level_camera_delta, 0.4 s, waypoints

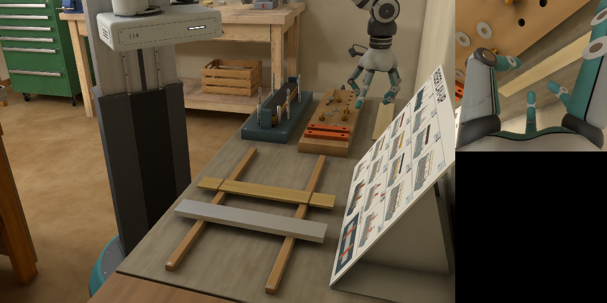R 410 450 1240, 0 100 0, 93 0 -36, 63, tips 0 -40 142, 113 -36 129, 23 32 141, -23 32 142, -111 -36 131. Camera 491, -2 44 90, 100 5 0

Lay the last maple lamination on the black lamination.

R533516493500500500501t500501500i501499500m500500500r500500499l497499497
